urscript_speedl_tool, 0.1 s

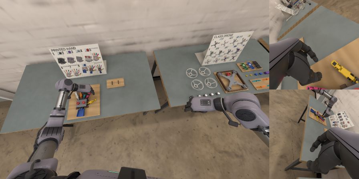R 331 545 95, 0 100 0, -98 0 20, 13, tips 15 27 124, 22 67 126, 5 44 74, -11 40 66, -27 38 59. L -395 760 279, 0 100 0, -98 0 -22, 16, tips 15 -25 124, 22 -68 125, 5 -43 74, -11 -40 66, -27 -38 59. Base. Camera 843, 0 92 39, 100 0 0

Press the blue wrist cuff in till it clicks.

speedl(in_tool([0.000, 0.000, 0.000, 0.00, 0.00, 0.00]), a=5) # right
rq_move(221) # right
set_thumb([0.000, 0.000, 0.000]) # right
set_index([0.000, 0.000, 0.000]) # right
set_middle([0.000, 0.000, 0.000]) # right
set_ring([0.000, 0.000, 0.000]) # right
set_little([0.000, 0.000, 0.000]) # right
speedl(in_tool([0.000, 0.000, 0.000, 0.00, 0.00, 0.00]), a=5) # left
rq_move(213) # left
set_thumb([0.000, 0.000, 0.000]) # left
set_index([0.000, 0.000, 0.000]) # left
set_middle([0.000, 0.000, 0.000]) # left
set_ring([0.000, 0.000, 0.000]) # left
set_little([0.000, 0.000, 0.000]) # left
set_base([0.154, 0.197, 0.02])
